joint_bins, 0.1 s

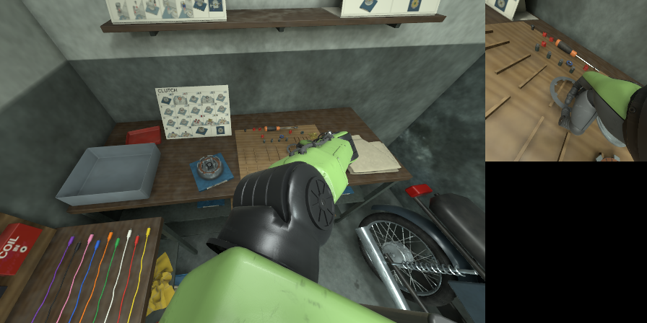R joints -47 59 28 34 107, 26 -746 30, 9 10 -99, 57 -82 -3, 2, tips 18 34 106, 19 58 108, 6 44 65, -10 42 58. Torso joints 842. Base. Head -66 52. Camera 80 -69 740, 25 -56 -79, -91 -41 0

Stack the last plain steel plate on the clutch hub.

128 130 128 135 118 0 128 128 128 128 128 128 128 128 128 128 128 128 128 128 128 128 128 128
